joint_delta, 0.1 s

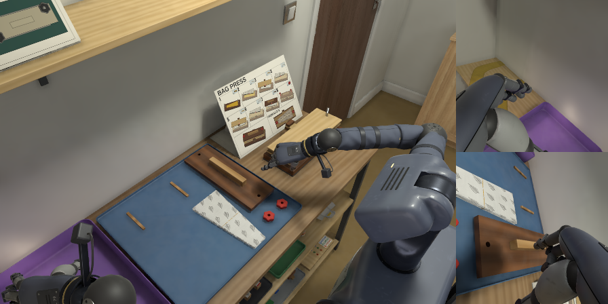R joints 57 83 -60 128 63 -43 0, 493 -292 136, 39 -15 -91, 66 73 16, 63, tips 15 -6 125, 15 101 125, 6 44 74, -10 40 66, -21 39 60. L joints 92 82 -52 111 62 -81 100, 535 447 421, 69 -33 -65, -48 -87 -7, 96, tips 15 12 123, 21 -106 124, 4 -106 125, -13 -107 122, -28 -104 102. Torso joints 625. Camera 66 488 1029, 47 -56 -68, -77 -64 -1

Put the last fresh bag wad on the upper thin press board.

R531426459502468474465500t500500500i500500500m500500500r500500500l500500500 L501499501498501499499500 T499
